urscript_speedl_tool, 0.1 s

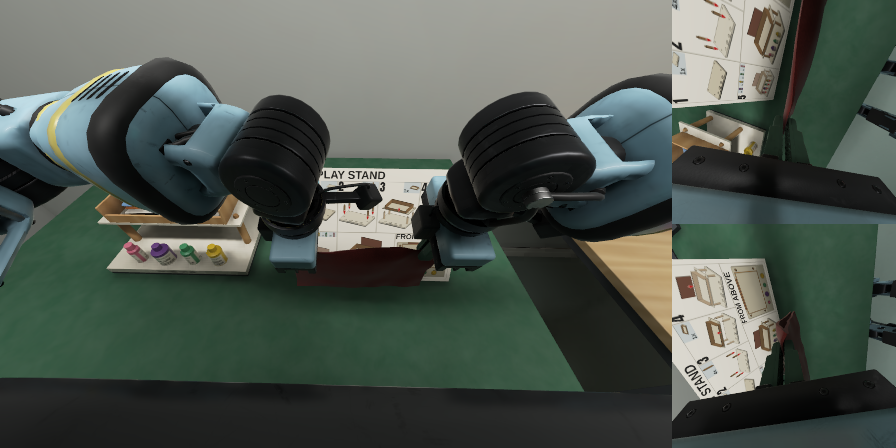R 146 299 212, 1 97 24, -1 24 -97, 4. L -47 300 211, -1 97 25, -1 25 -97, 6. Base. Camera 1371, 0 74 67, 100 0 0

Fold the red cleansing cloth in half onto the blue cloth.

speedl(in_tool([0.000, 0.000, 0.000, 0.00, 0.00, 0.00]), a=5) # right
rq_move(255) # right
speedl(in_tool([0.000, 0.000, 0.000, 0.00, 0.00, 0.00]), a=5) # left
rq_move(239) # left
set_base([0.000, 0.000, 0.00])
